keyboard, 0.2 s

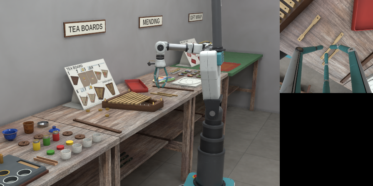R 151 610 2450, 1 100 0, 38 0 93, 27, tips 0 -20 199, 18 10 200, -18 10 200. Base. Camera 687, 0 26 97, 100 -1 0

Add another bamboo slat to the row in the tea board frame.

> d6 f20 w13 e2
